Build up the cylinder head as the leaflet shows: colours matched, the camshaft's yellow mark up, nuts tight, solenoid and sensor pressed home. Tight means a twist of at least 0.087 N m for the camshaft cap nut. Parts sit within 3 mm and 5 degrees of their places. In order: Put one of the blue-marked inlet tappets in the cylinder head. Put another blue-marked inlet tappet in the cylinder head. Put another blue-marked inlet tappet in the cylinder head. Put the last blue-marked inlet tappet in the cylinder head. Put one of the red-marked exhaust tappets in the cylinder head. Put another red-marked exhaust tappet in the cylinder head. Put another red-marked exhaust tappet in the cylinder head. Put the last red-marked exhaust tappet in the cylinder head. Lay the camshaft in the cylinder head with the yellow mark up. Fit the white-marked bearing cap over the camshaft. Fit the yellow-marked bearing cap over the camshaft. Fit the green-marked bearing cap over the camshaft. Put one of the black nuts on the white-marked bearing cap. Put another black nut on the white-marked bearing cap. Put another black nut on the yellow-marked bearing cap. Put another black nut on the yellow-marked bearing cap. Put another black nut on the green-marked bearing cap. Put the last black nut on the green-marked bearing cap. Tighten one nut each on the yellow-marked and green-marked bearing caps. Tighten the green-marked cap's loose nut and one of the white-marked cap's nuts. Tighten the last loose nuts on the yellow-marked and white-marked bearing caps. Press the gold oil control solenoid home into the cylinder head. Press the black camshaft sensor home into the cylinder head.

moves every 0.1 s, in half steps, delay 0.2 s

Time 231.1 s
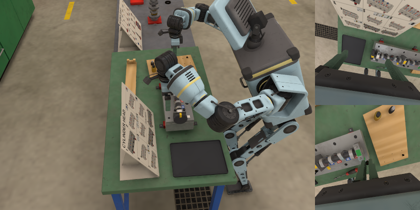C546 R515754599501600501497499600009e561719660 L502724474500600501493499600110e555703428

R473524485
R489520495498500501500
R497512499
hold
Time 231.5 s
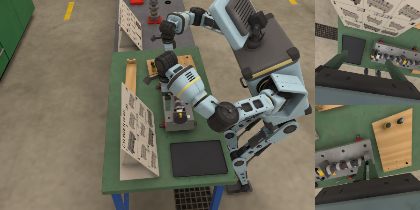C546 R506758593500600501493499600009e552721651 L502724474500600501493499600110e555703428

R500502500
hold
hold
R500500500
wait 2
R502510499
R505518497
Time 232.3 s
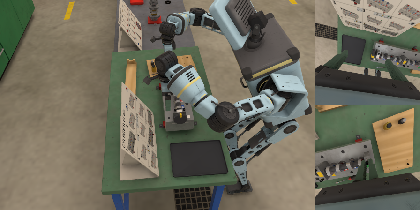C546 R506759593500600501493499600009e552722652 L502724474500600501493499600110e555704428

R503518498
R502514499
R500512500
R500510500
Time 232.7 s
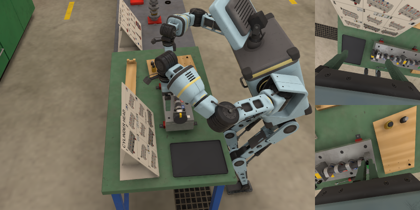C546 R507762593500600501494499600009e553723652 L502724474500600501493499600110e555704428

R500512500
R500510500
R502508499
R503508501500508500500
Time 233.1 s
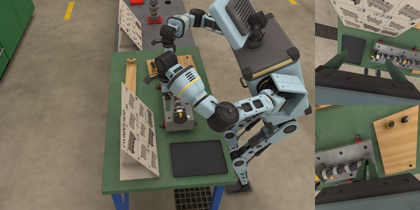C546 R506764592500600501494499600009e553724652 L502724474500600501493499600110e555704428

R503508501500546500500e500496500
R502508499499588498500e500496500
R502508499499610498500
R502508499499612498500
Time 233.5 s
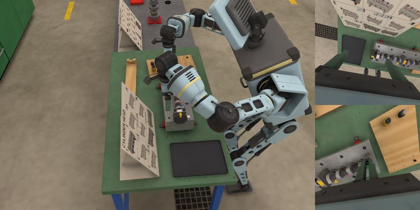C546 R506764592499600501516499599009e553724652 L502724474500600501493499600110e555704428

R502508499499614498500
R502508499499614498500
R502508499499614498500e499498498
R502508499499606498500e499496498
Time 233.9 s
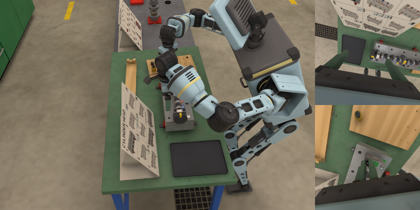C546 R506764593500600501584500555009e553724652 L502724474500600501493499600110e555704428

R501508497500568500500
R501508497500526500500
hold
hold
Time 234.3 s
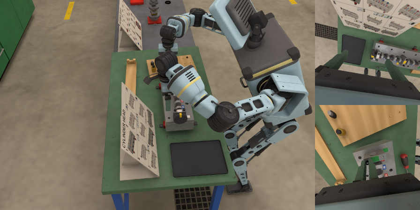C546 R507764593500600501600500499009e553723652 L502724474500600501493499600110e555703428

R501508497499500498511
hold
hold
hold
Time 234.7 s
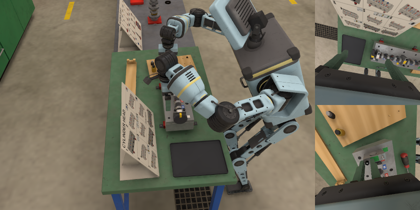C546 R507765592500600501600500497020e553723652 L502724474500600501493499600110e555703428

R501496502
R503482508
R509468518
R524466544500494500500
R543474575500482500500
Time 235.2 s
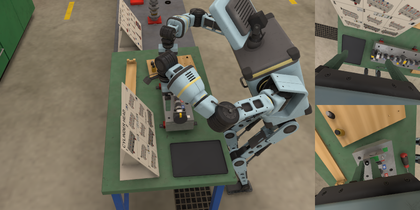C546 R507765592500600501600500497020e553723652 L502724474500600501493499600110e555703428

R555486600500458500500
R562496610500432500500
R565502615500420500500
R565504615500418500500
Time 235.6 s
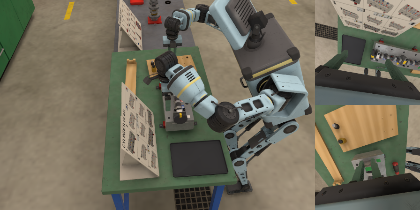C546 R515758607500600501599500513020e565721663 L502724474500600501493499600110e555703428

R564512614502416499500
R560524607502418499500
R555546596502422499500
R550566585502424499500
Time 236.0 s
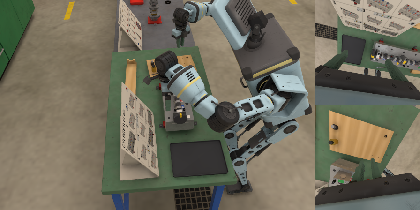C546 R529760632500600500575500567020e589722676 L502724474500600501493499600110e555703428

R537582566500428500500
R527592547500434500500
R517590529501454502500
R510578515501478502500
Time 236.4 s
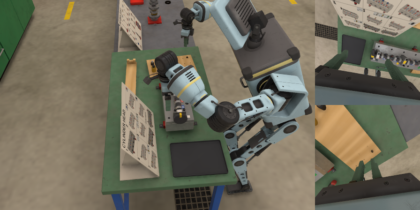C546 R539773650500600500528500596020e609720680 L502724474500600501493499600110e555703428

R503556505
R501536502500498500500
R500520500
R499508498
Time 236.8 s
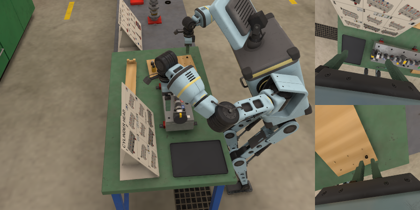C546 R541789654500600500507500600020e612720680 L502724474500600501493499600110e555703428

R500502500
R500502500
hold
hold
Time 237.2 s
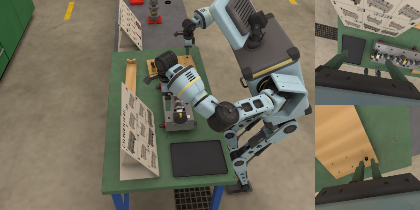C546 R541792654500600500506500600020e612721680 L502724474500600501493499600110e555703428

hold
R501512497
R499526496
R499532496
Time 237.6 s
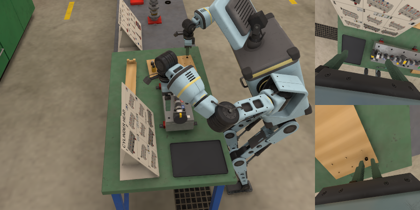C546 R541792654500600500506500600020e612721680 L502724474500600501493499600110e555703428

R501530497
R502522499
R502514499
hold
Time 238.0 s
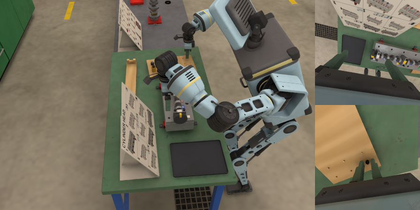C546 R541798653500600500507500600020e610721680 L502724474500600501493499600110e555703428

hold
hold
R500500500500500500480
hold
hold
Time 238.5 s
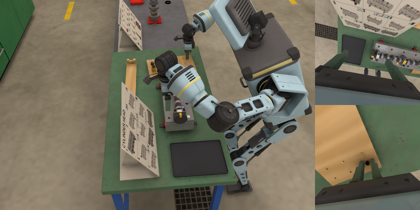C546 R541800653500600500506500600020e609722680 L502724474500600501493499600110e555703428

hold
R500490500
R500472500
R498444501500490500500
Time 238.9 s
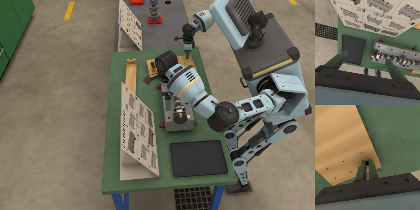C546 R541800653500600500507500600009e609722680 L502724474500600501493499600110e555703428

R497416499502472499500e516498502 Le499500498
R497406495502448499500
R496414491500420500500
R494424487499404498500
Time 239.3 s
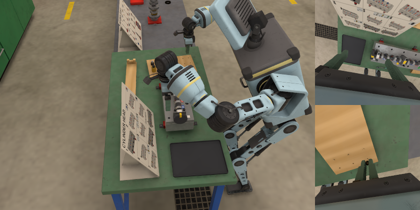C546 R541786653499600501492499600009e612721680 L502724474500600501493499600110e555703428

R491430479499400498500
R488434472500400500500
R486440464500404500500
R483446456500404500500
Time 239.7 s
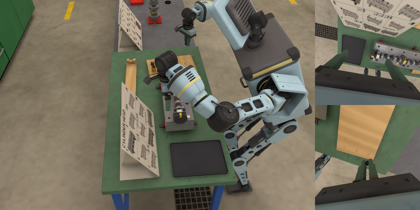C546 R540771650500600500436500577009e611720680 L502724474500600501493499600110e555703428

R479456451500406500500
R478464445500404500500
R476472439500402500500e433498487
R474480433500400500500e431494484
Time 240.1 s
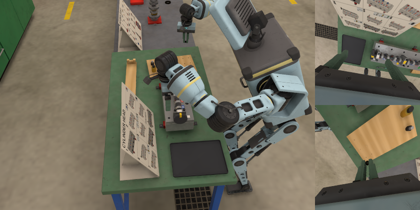C546 R536759640500600500400500508009e602721679 L502724474500600501493499600110e555703428

R472486430500398500500e431494479
R472494430500398500500
R472498430500398500500
R474500428500400500500
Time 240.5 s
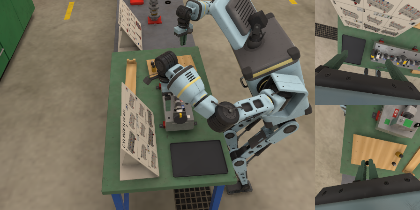C546 R531754625500600500422500438009e588720676 L502724474500600501493499600110e555703428

R474500428500398500500
R472500430501402502500e437500463
R473500431501408502500e440498461
R474504433498426501500e442502457
